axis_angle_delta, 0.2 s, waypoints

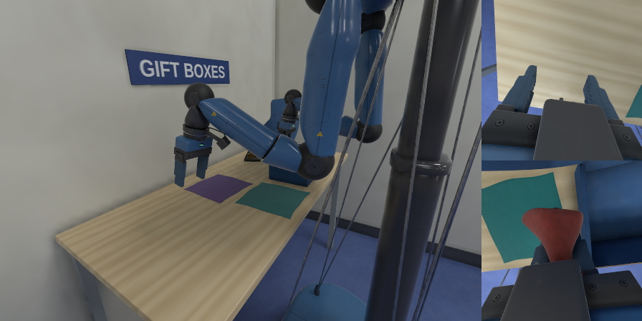R 364 -198 199, 16 3 -99, 2 -100 -3, 28. L 402 345 233, 21 8 -97, 1 -100 -8, 70. Base. Camera -65 743 471, 56 -77 -31, -82 -57 -4

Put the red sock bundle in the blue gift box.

right position: 0.5 -5.4 -0.3; rotation: -0.93 0.20 -0.32 1.6; gripper: 2.5
left position: 0.0 0.0 0.0
